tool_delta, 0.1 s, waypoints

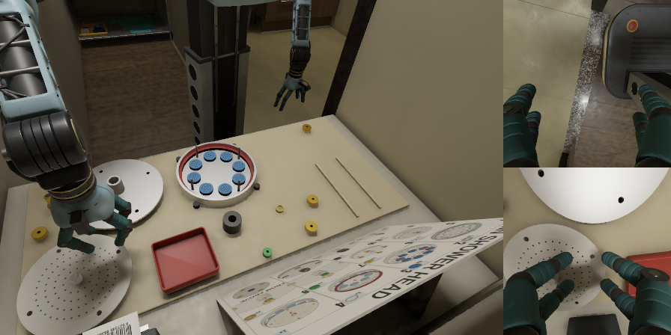R -227 472 258, 1 100 0, 95 -1 31, 32, tips 19 -24 131, 19 24 131, -19 24 131, -19 -24 131. L 232 718 1095, 0 100 0, -80 0 -59, 112, tips 19 66 131, 19 -66 131, -19 -66 131, -19 66 131. Base. Camera 1358, 6 73 68, 100 -8 0

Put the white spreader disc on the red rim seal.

R483447496501499535500i500500500m500500500r500500500 L500499500 B500500501
